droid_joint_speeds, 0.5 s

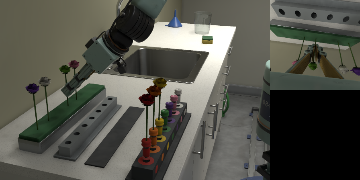R joints -8 43 101 -85 33 124, 989 -50 116, 52 -48 -71, 67 74 0, 3. Torso joints 148. Base. Camera 1194 1057 562, -35 -86 -38, -93 37 0

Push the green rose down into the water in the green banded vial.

[-0.04, -0.17, 0.00, 0.28, 0.06, -0.30, 1.00, 0.000, 0.000, 0.000, 0.000]
